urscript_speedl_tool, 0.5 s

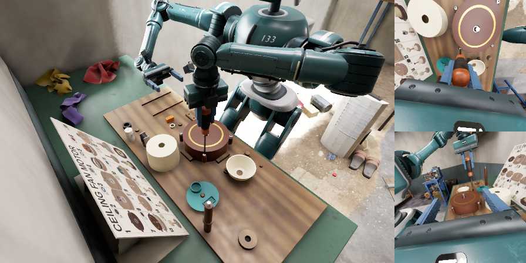R -115 475 742, 63 -1 -77, -77 0 -63, 100. L 19 439 485, 0 100 -2, 94 1 35, 29. Base. Camera 1485, -1 71 71, 100 1 0

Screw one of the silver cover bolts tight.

speedl(in_tool([0.000, 0.000, 0.000, 0.00, 0.00, 0.00]), a=5) # right
rq_move(24) # right
speedl(in_tool([-0.004, -0.007, 0.001, -0.04, -0.01, -1.96]), a=5) # left
rq_move(255) # left
set_base([0.000, 0.000, 0.000])
